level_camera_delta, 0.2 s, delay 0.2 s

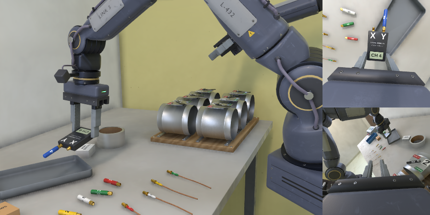R 165 55 1000, -62 38 -68, -49 49 72, 22. L -199 228 799, -9 100 -1, -86 -7 50, 53. Camera 342, -1 21 98, 100 3 0

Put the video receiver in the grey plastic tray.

R500500500500500500500 L453527491481567510490
